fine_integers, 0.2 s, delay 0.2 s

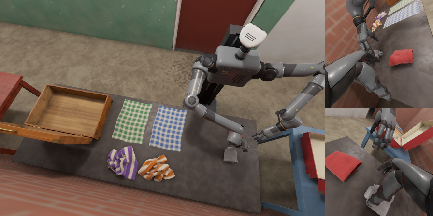R 542 135 872, 0 1 -100, 2 100 1, 90, tips 17 -6 123, 28 100 124, 6 100 125, -17 100 121. L 436 301 901, 0 0 -100, -62 79 0, 96, tips 17 10 123, 29 -103 124, 6 -104 125, -17 -102 121. Base. Camera 823 -406 1999, -39 -4 -92, -16 99 3
54171,13524,87231,-372,-31407,-108,8983,1661,-631,12343,2845,9981,12437,560,10024,12468,-1732,9969,12134,43557,30052,90124,-10222,29670,12,9600,1679,983,12285,2875,-10302,12437,560,-10393,12469,-1749,-10154,12143,0,0,0

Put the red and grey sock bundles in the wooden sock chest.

56778,13772,86363,-550,-31391,-103,9600,1675,-1284,12163,2939,10588,12317,560,10685,12421,-1832,10669,12134,42131,25212,88007,-6528,30771,-29,9600,1688,1258,12190,2882,-10549,12333,560,-10720,12457,-1773,-10609,12130,-19,0,-2
